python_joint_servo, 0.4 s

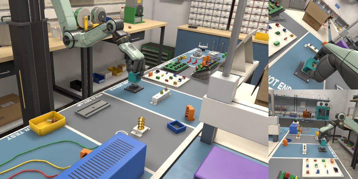R joints 17 18 100 0 -80 0, 666 -154 965, 1 -1 -100, 96 -28 1, 22, tips 20 29 148, 20 86 150, 8 54 76, -13 51 67. Torso joints 728. Camera 1037 -1266 1412, -29 86 -41, 94 34 6
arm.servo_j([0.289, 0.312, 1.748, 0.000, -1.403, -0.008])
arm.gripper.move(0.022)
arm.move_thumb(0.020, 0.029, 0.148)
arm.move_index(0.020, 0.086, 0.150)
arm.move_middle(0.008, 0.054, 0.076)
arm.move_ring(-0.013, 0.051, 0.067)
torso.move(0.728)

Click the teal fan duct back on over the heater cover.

arm.servo_j([0.290, 0.304, 1.735, 0.007, -1.384, -0.013])
arm.gripper.move(0.007)
arm.move_thumb(0.026, 0.076, 0.129)
arm.move_index(0.029, 0.037, 0.128)
arm.move_middle(0.008, 0.053, 0.077)
